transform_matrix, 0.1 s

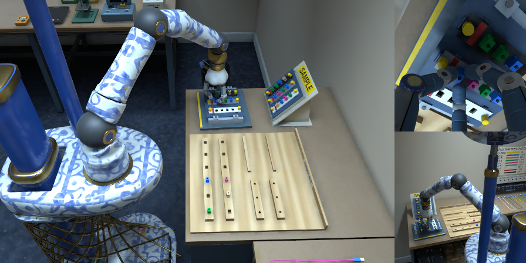R 428 382 71, -1 -2 -100, 99 15 -1, 14, tips 0 -12 147, 14 7 147, -16 8 147. Base. Camera 349 -694 962, 0 70 -71, 100 -1 -1
matrix: -0.154 0.988 -0.008 0.428 0.988 0.154 -0.017 0.382 -0.015 -0.010 -1.000 0.071; gripper: 0.014; thumb: 0.000 -0.012 0.147; index: 0.014 0.007 0.147; middle: -0.016 0.008 0.147
base: 0.000 0.000 0.000

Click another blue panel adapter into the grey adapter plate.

matrix: -0.154 0.988 -0.008 0.428 0.988 0.154 -0.017 0.382 -0.016 -0.010 -1.000 0.070; gripper: 0.018; thumb: 0.000 -0.010 0.147; index: 0.018 0.009 0.146; middle: -0.020 0.010 0.146
